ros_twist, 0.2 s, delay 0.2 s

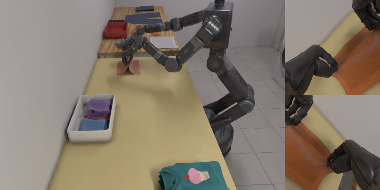R 674 27 77, 7 3 -100, 80 59 8, 0, tips 16 34 125, 22 49 125, 3 48 126, -13 47 121, -28 49 109. L 608 189 77, 7 4 -100, -99 -14 -7, 0, tips 18 -37 125, 22 -52 126, 8 -50 126, -13 -47 122, -28 -49 109. Base. Camera -77 1695 823, 30 -79 -53, -94 -34 -3

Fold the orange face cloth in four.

right_twist: {linear: {x: -0.002, y: -0.001, z: 0.064}, angular: {x: -0.01, y: -0.06, z: -0.07}}
right_gripper: {position: 0.000}
right_thumb: {thumb_x: 0.000, thumb_y: 0.000, thumb_z: 0.000}
right_index: {index_x: 0.000, index_y: 0.000, index_z: 0.000}
right_middle: {middle_x: 0.000, middle_y: 0.000, middle_z: 0.000}
right_ring: {ring_x: 0.000, ring_y: 0.000, ring_z: 0.000}
right_little: {little_x: 0.000, little_y: 0.000, little_z: 0.000}
left_twist: {linear: {x: 0.000, y: -0.001, z: 0.067}, angular: {x: 0.01, y: -0.07, z: -0.07}}
left_gripper: {position: 0.000}
left_thumb: {thumb_x: 0.000, thumb_y: 0.000, thumb_z: 0.000}
left_index: {index_x: 0.000, index_y: 0.000, index_z: 0.000}
left_middle: {middle_x: 0.000, middle_y: 0.000, middle_z: 0.000}
left_ring: {ring_x: 0.000, ring_y: 0.000, ring_z: 0.000}
left_little: {little_x: 0.000, little_y: 0.000, little_z: 0.000}
cmd_vel: {linear: {x: 0.000, y: 0.000}, angular: {z: 0.00}}
